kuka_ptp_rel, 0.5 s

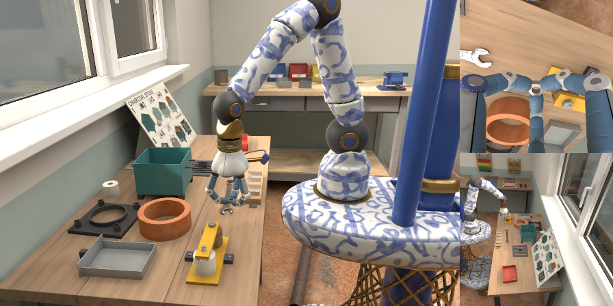R joints 3 11 32 128 -8 43 -43, 362 157 87, 0 1 -100, 21 98 1, 12, tips 0 -15 132, 13 6 132, -11 7 132. Torso joints 514. Base. Camera 251 930 523, 13 -92 -36, -99 -13 -2

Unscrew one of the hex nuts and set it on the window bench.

PTP_REL {A1 -2.96, A2 6.25, A3 -8.67, A4 7.82, A5 -5.47, A6 -14.29, A7 23.89}
GRIP(0.0)
